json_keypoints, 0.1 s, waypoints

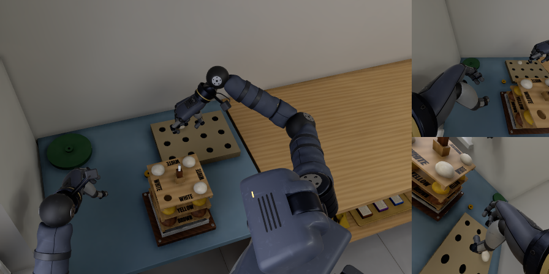R 550 -300 175, 0 0 -100, 44 90 0, 35, tips 15 13 111, 15 81 112, 6 43 74, -10 40 66, -22 39 59. L 547 79 270, -15 -57 -81, -97 26 0, 40, tips 15 -19 124, 24 -74 126, 6 -74 125, -10 -40 66, -21 -39 60. Base. Camera -2 390 1199, 36 -53 -77, -78 -63 7
{"right": {"points": [550.7, -300.6, 294.6, 538.2, -324.7, 174.5, 562.1, -275.5, 174.6], "thumb": [15.3, 12.7, 110.9], "index": [14.9, 81.1, 111.8], "middle": [6.3, 43.5, 74.1], "ring": [-9.9, 40.3, 66.1], "little": [-21.6, 39.4, 59.2]}, "left": {"points": [564.6, 147.0, 367.3, 517.5, 86.3, 270.4, 575.5, 70.8, 270.5], "thumb": [15.4, -19.1, 124.0], "index": [23.7, -74.2, 125.5], "middle": [6.3, -73.8, 124.8], "ring": [-9.7, -40.4, 66.3], "little": [-21.3, -39.0, 59.7]}, "base": [0.0, 0.0, 0.000]}

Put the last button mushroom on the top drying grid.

{"right": {"points": [593.5, -335.5, 254.0, 576.6, -356.5, 134.0, 611.0, -314.9, 134.0], "thumb": [15.1, 12.7, 110.4], "index": [14.9, 81.1, 111.9], "middle": [6.4, 43.5, 73.6], "ring": [-9.9, 40.3, 66.2], "little": [-20.6, 38.7, 58.7]}, "left": {"points": [565.2, 146.4, 367.1, 517.3, 85.7, 270.7, 574.3, 69.6, 270.7], "thumb": [15.5, -19.0, 124.0], "index": [23.7, -74.4, 125.5], "middle": [6.2, -73.8, 124.8], "ring": [-9.7, -40.4, 66.4], "little": [-20.9, -39.1, 59.1]}}
